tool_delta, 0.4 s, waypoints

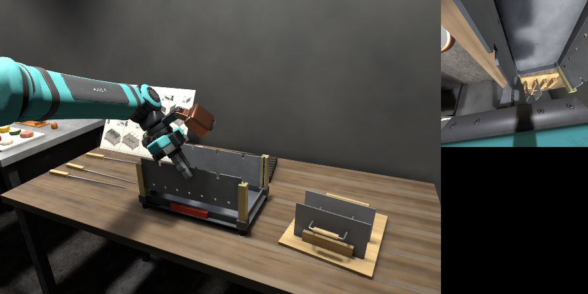R -95 396 747, 53 81 -25, 42 0 91, 2. Base. Camera 546, -1 39 92, 100 2 0

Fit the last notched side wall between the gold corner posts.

R511500516500500500528 B500500500
